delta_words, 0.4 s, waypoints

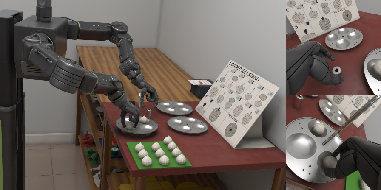R 9 663 1480, 0 100 0, 99 0 13, 18, tips 13 17 104, 12 59 105, 5 37 56, -9 35 49, -18 34 45. L 90 641 1672, 6 88 -47, -99 0 -13, 27, tips 13 -12 104, 13 -66 105, 5 -37 63, -8 -34 56, -18 -33 50. Base. Camera 703, 3 33 94, 100 -9 0

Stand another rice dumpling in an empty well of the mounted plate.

R right 1 up 5 tipaway 0 open 6t500495500i500506500m500500500r500500500l500500500 L right 0 open 1t500500500i500500500m500500500r500500499l500500500 B500500500
